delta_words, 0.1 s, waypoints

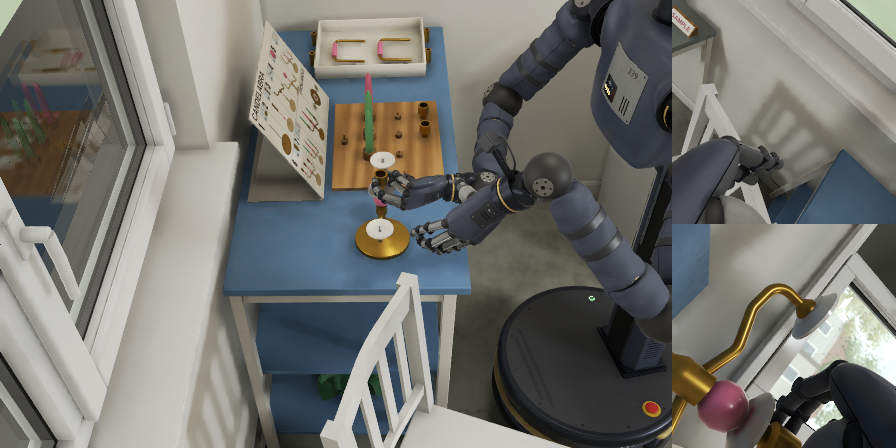R 34 1136 1236, -79 -10 60, -60 -2 -80, 25, tips 14 26 124, 23 66 125, 6 66 125, -10 43 56, -22 42 50. L 122 938 942, -39 55 74, 64 -42 65, 96, tips 15 12 123, 21 -106 124, 4 -106 125, -13 -107 122, -28 -104 102. Base. Camera 1332, -4 72 70, 100 6 0

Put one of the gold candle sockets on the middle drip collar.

R down 2 tipaway 1 tipright 1 close 14t500511497i500495499m500495498r500499500l501499501 L right 0 B500500500
